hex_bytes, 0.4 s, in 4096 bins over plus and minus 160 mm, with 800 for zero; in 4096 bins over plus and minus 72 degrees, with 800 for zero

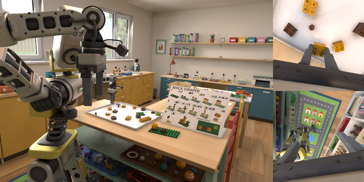R -118 131 517, 0 100 0, -5 0 -100, 110. L -200 448 1602, 0 100 1, -27 1 -96, 31. Base. Camera 514, 1 21 98, 100 -4 0

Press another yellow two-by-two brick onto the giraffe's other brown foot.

800800800800800800000BB1AA071A7FD80482CFFF800800800
